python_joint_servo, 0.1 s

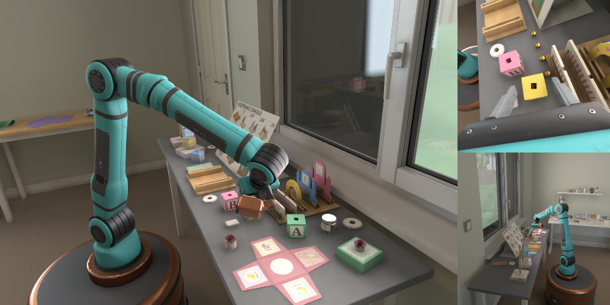R joints 57 12 107 28 90 41, 461 -429 77, 16 61 -77, 97 -26 0, 71. Base. Camera 1 -1142 553, 45 82 -35, 86 -50 -7
arm.servo_j([1.000, 0.205, 1.860, 0.488, 1.578, 0.710])
arm.gripper.move(0.071)
base.move(0.000, 0.000, 0.000)

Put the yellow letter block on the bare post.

arm.servo_j([1.003, 0.209, 1.868, 0.487, 1.568, 0.701])
